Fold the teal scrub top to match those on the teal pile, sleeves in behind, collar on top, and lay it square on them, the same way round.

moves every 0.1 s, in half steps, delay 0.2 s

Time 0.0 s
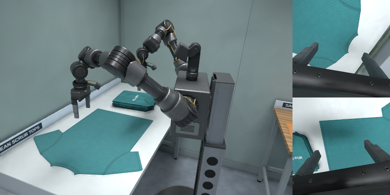C522 R495621583500600500478500402110e534533634 L422624496500600500478500403110e474550458

hold
E490498
E466494
E431489
E398484
E376480
E370479
E384481
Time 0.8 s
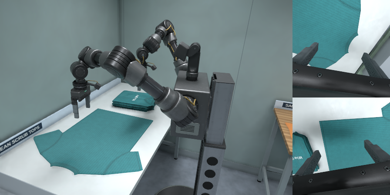C522 R496621583500600500478500402110e533533634 L422624496500600500478500403110e474550458

E413486
hold
hold
hold
hold
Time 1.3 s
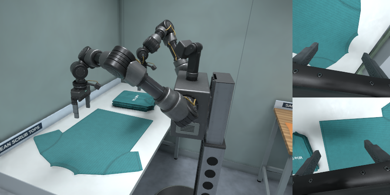C522 R496621583500600500478500402110e534533634 L422624496500600500478500403110e474550458

hold
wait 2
R500498500 L500498500
R500490500e500490500 L500490500e500490500
R500478500e500478500 L500478500e500478500
R500466500e500464500 L500464500e500464500
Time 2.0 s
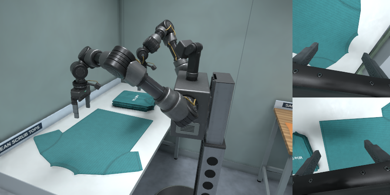C522 R495620583500600500478500402110e534533634 L422624496500600500478500403110e474550458

R503456500e500458500 L503454500e500458500
R503444500e506452499 L502444501e503450502
R500444500e506452499 L500446500e503450502
R500448500e503452500 L500450500e502452504
R500456500e500456500 L500454500e500454500
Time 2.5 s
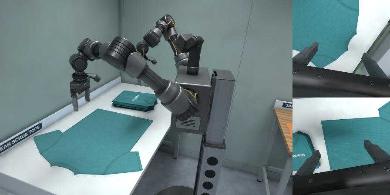C522 R496610583500600500478500402110e534525634 L422614496500600500478500403110e474541458

R500456500e500456500 L500456500e500456500
R500458500e498456499 L500458500e498456499
R500456500e497454500 L500456500e498456499
R500452500e500454500 L500452500e500452500
R500452500e500454500 L500452500e502452501
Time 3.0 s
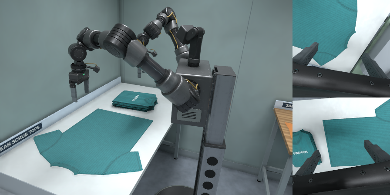C522 R496598583500600500478500402110e535513634 L422602496500600500478500403110e474530459

R500454500e500454500 L502454501e500454500
R500456500e500454500 L501454498e498456499
R500456500e500456500 L501456498e498456499
R500458500e500456500 L500458500e500456500
R500458500e499456502 L500458500e500456500
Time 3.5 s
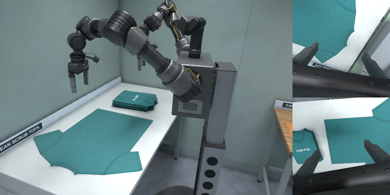C522 R495587583500600500478500402110e534502634 L422591496500600500478500403110e474518459

R500462500e494458501 L500462500e497458498
R502472501e492464501 L500472500e496466495
hold
R500496500 L500496500
hold
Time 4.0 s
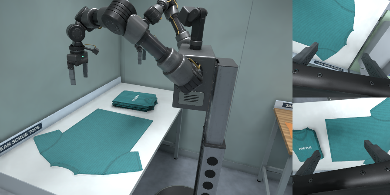C522 R496578583500600500478500402110e534491634 L422582496500600500478500403110e474508458

hold
hold
hold
E513503
E541511
E575521
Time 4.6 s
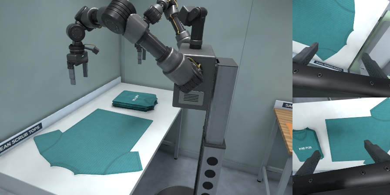C522 R496578583500600500478500402110e533491634 L422582496500600500478500403110e474507458

E604529
E619533
E615531
E593525
E558516
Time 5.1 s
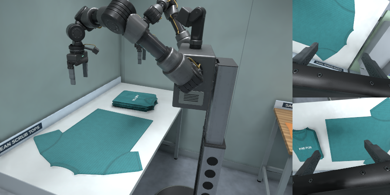C522 R495578583500600500478500402110e533491634 L422582496500600500478500403110e474507458

hold
hold
hold
hold
hold
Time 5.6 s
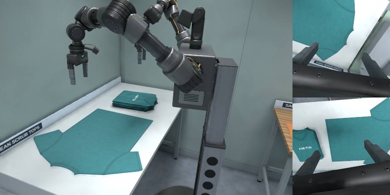C522 R495578583500600500478500402110e533491634 L422582496500600500478500403110e474507458

hold
R498510502500516500497 L504510499500516500497
R497522505500532500494 L508522500500530500500
R494530510500540500500 L512532499500540500500
R492532510500540500497 L512534499500540500494
R494536510500540500500 L514536499500540500500
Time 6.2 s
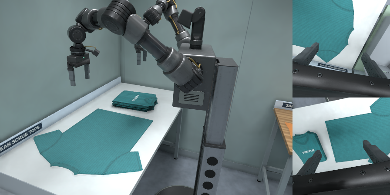C522 R495581584500600500465500406104e532492635 L423585496500600500465500406107e473508457

R496538509500540500496 L516536498500538500495
R494540512500540500500e481516504 L518540498500540500500
R494542512500540500495 L520542498500540500496e488524476
R496544511500538500500 L520544498500540500500
R496544511500538500495 L522546497500540500495
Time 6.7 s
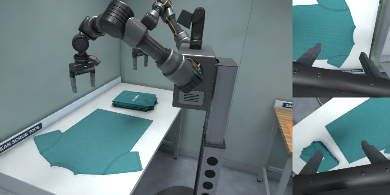C522 R493590586500600500435500424092e526496637 L427594495500600500435500424092e472510453

R494546512500540500500 L522548497500540500500e487526478
R495548513500540502495 L524550499500540500495e482534475
R497550513500540502500 L526550498502540500500
R497550513500540500495 L526550496500538500495
R499552513500540500500 L527552494500538500500
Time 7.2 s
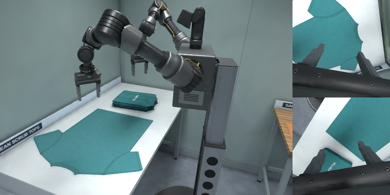C522 R492602589500600500413500450082e520502639 L433606495500600500413500450082e469517447

R499552515500540500494 L528552496500540498494
R499554515500538500500 L530554497500540498500e486534485
R499556515500538500495 L532554497500540500494e484542483
R501556514500540500500 L532556495500540500500
R501554512500540500494e474534504 L531554493500538500495
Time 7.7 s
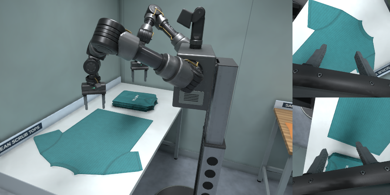C522 R492615593500600500402500482066e512510641 L440619494500600500402500482065e466524443

R501556514500540500500e474536504 L534554494500538500500
R501556514500540502494e475540506 L536554494500540500494e486548483
R501556514500540502500e475554516 L536554494500540500500
R503556514500538500494e475564524 L535556492500540500494
R503556514500540500500e476564522 L536554494500540500500
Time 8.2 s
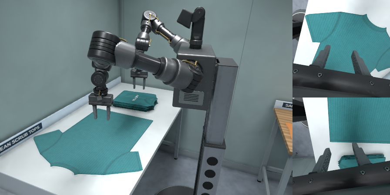C522 R492629596500600500401500517054e506520642 L448633492500600500401500516054e462534440

R504556516500540500495 L536554494500538500494
R504556516500540502500e484562518 L537554494502540500500
R503554514500540500497e487568523 L537552492502540500500e490548492
R503554512500540500500e488564521 L537550492500540500500e490548494
R505554513500538500500 L535550492500540500500
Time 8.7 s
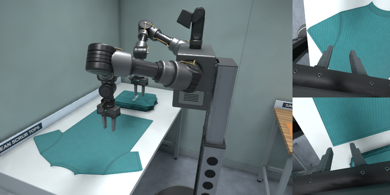C522 R492643599500600500413500549040e500535647 L457647491500600500413500549042e459543439

R507554513500538502500 L537550492500540500500
R511550512500540502500e495558515 L539548491500540500497e493550497
R517550511500540500500e501566520 L539546493500540500497e493558497
R521548510500540500500e502562520 L539546491500538500500e495556497
R521548510500540500500 L537546492500538500500
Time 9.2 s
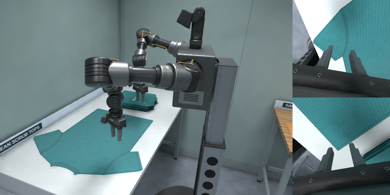C522 R494656602500600500434500575040e498550651 L466659489500600500435500576040e457555438

R522546507500540500500 L539544491500540500500
R526546506500538500500e505558513 L539542491500540500500
R528544506500540500500e510562518 L539540491500540500500
R528542506500540500500e512558516 L537538492500540500500e502548498
R526540506500540502500 L535536492500540500500e506556492
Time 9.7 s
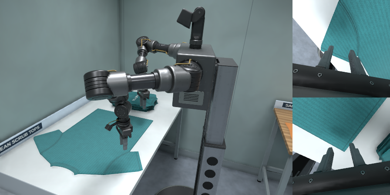C522 R500668604500600500463500593040e499564655 L475670487500600500464500593039e456567438

R526536506500540502500 L533534492500538500500e506552492
R528536504500540500500 L533532492500538500500
R527534502500540500500 L533530492500540500500
R526532504500538500500 L531528493500540500500
R524530505500538500500e514540509 L529528493500540500500
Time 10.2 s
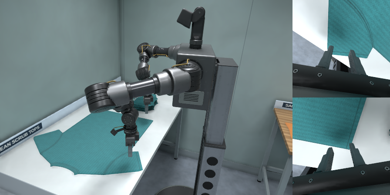C522 R506678606500600500498500600040e501576658 L484679485500600500497500600039e457579438

R523528503500540500500e522548514 L527526494500540500500
R521526501500540500500e519542512 L525522494500540500500
R519522502500536500500e514530507 L521518495500536500500
R511514502500524500500e507516503 L516514496500524500500
Re504508501
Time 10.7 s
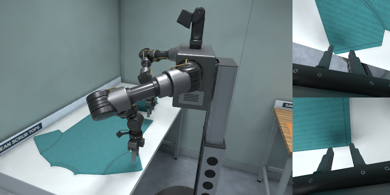C522 R512685607500600500531500595040e505586661 L490685483500600500531500595039e458587438

R500500500
hold
hold
R502506498 L504506499
R503514497 L506514499
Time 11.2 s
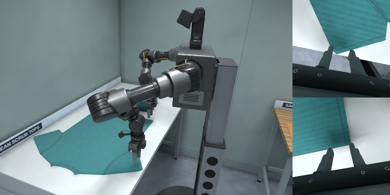C522 R513686607500600500538500592040e506588661 L492686483500600500538500592039e458589439

R505524495 L505522497
R503528495 L503526497
R503530495 L503530497
R502530498 L504532499
R502530500 L502530500
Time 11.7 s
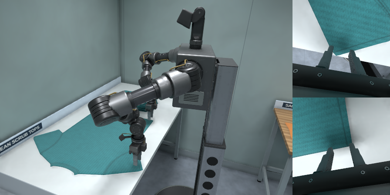C522 R514691606500600500538500593040e507592660 L493691482500600500538500593039e460593438

R500528500 L502528500
R500524500 L500524500
R500520500 L500522500
R502512500
hold
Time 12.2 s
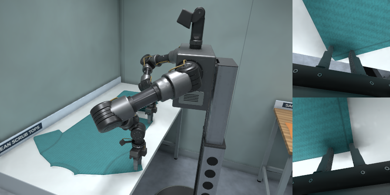C522 R514698606500600500538500593040e509598660 L493698482500600500538500592039e462599437

R500508500
hold
hold
R500506500500500500495 L500506500500500500496
R500506498500500500490 L500504500500500500490
hold
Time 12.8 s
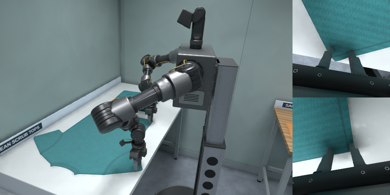C522 R514698606500600500538500593040e509598660 L493698482500600500538500593039e463599436

R499504496498500498495 L500504500498500500494
hold
R499506496500500500497 L500504498498500500497
R500506498500500500500 L500504498500500500490
R500506498500500500497 L500506498500500500497
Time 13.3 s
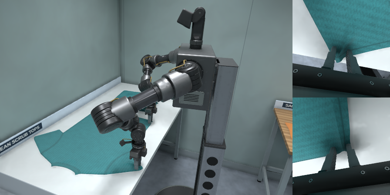C522 R514698605500600500538500593026e508598659 L493698482500600500538500593025e462599436

R500506498
R500506498500500498497
R499506496498500498494 L500504498498502498497
L500504500500500498496
L500506500500500500500
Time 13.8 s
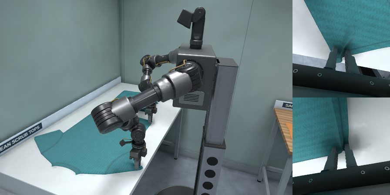C522 R514698605500600501538500593018e508598659 L493698482500600500538500593020e463599435

R500506498500500500500
hold
hold
L500504498498500500497
hold
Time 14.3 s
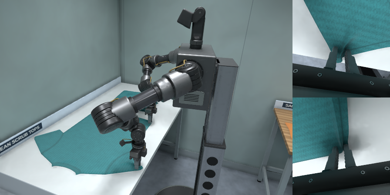C522 R513698605500600501538500593015e508598658 L493698482500600501538499593016e463599435

hold
hold
hold
hold
R500506498500500500494 L500506500500500498496
R499506496
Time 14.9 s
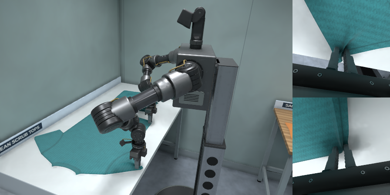C522 R513698605500600500538500593015e508598658 L493698482500600500538500593013e463599436

R499506496498500500493 L500504498500500500495
R499506496
R499506496
R499506496500502498495
hold
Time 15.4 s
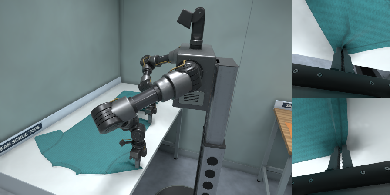C522 R513698604499600500538500593007e508599658 L493698482500600501538500593004e463599435

hold
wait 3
R498496498498500498500 L496490501497500497500
R496488499497500497500 L494474501497500495500
R494482501497500495500e493474504 L491460504497500495500
R497480503499500494500e490474500 L489456505496500493500
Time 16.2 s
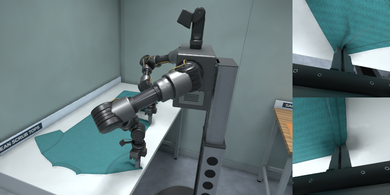C522 R513698604500600500538500592003e507598658 L493698482501600500538500593003e462599436

R495476503498500492500 L485454507496502493500
R493476504498500492500 L483452508496500491500e481448515
R489476505496500493500 L479450509496500491500e483446514
R489478505496500493500 L476450510496500491500e484444512
R487476505496500493500 L470448513496500491500
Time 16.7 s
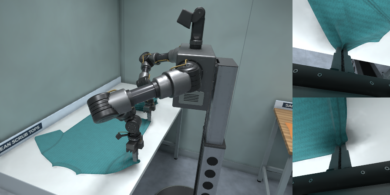C522 R512693604506600498539500592003e506592659 L490687484506600497538500592003e458589439

R485474506496500491500 L464446514495500489500
R481474508496500491500 L461446517495500489500
R479476509498500490500 L457448518495500489500
R477478509498500490500 L452450521496500491500
R476478510495498489500 L446452523496500493500
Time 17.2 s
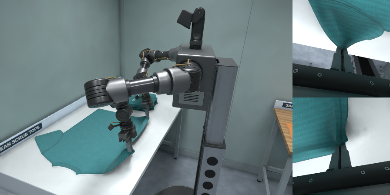C522 R508687606513599494538500592003e506586662 L482674487515599494538500593003e455575441

R474480512495500489500 L442454524
R472480513496500491500 L438458526
R472482513496500491500 L434464527500500498500
R468484513496500491500 L431468528
R466488514495500489500 L429476529e493472543
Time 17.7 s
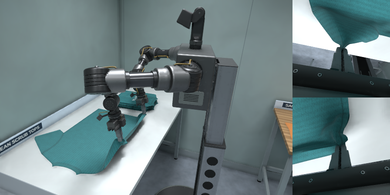C522 R502681608521597491538500592003e506581662 L469662492520598492538500593003e454565445

R466492514495500489500 L427480531498500498500e491478549
R466494514496500491500 L425488531498500500500e491486551
R468498513498500490500 L425494531500500502500
R466498514498500490500 L425500529504500507500
R466500514498500490500 L427506529505500511500
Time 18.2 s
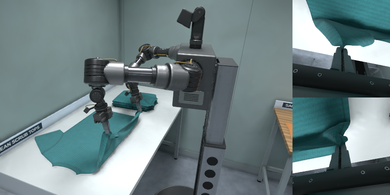C522 R494678612530595487538500592003e504578661 L451656500522597491538500593003e452559455

R466504514496500493500 L429514529505500513500
R468508513496500493500 L429518529505500513500
R472512513496500493500 L434524527505500511500
R472512513498500492500 L436528527503500512500
R472514511498500492500 L440532526503500514500
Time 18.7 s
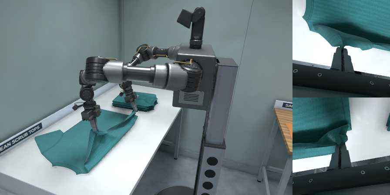C522 R486679615537592484538500592003e500578656 L433658507515599494538500593003e451561465

R474516510498500492500 L444536523505500513500
R477518509499500494500 L447540520505500511500
R479518509499500494500 L453542519505500511500
R481518508 L457542518505500511500
R483518508497500497500 L462542515505500511500
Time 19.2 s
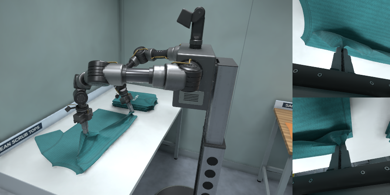C522 R479682618543589482539500592003e495582648 L418666513506600497538500593003e450568474

R485518506497498497500 L466542514504500509500
R487518505 L470542513504500509500
R489518505499500496500 L476540510502500508500
R491518504 L479536509502500508500
R493516504500500498500 L481534508502500508500
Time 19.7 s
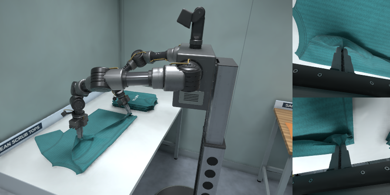C522 R475687620546587481538500593003e491586640 L409677517498600501538500593003e451577481

R493512504500500498500 L485530506504500507500
R496508501 L493520504
hold
hold
hold
